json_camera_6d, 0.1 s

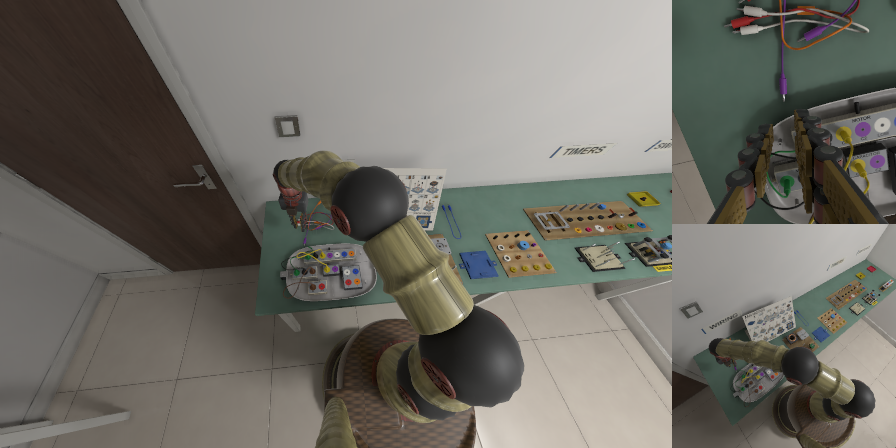R -147 2 904, -1 55 83, 99 9 -5, 20. Base. Camera 933, 0 -56 -83
{"arm": {"position": [-0.147, 0.002, 0.904], "rotation": [0.106, -0.829, 0.550, 0.994, 0.091, -0.054], "gripper": 0.020}, "base": [0.000, 0.000, 0.000]}

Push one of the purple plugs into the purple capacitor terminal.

{"arm": {"position": [-0.147, 0.007, 0.914], "rotation": [0.106, -0.829, 0.549, 0.994, 0.091, -0.054], "gripper": 0.020}, "base": [0.000, 0.000, 0.000]}
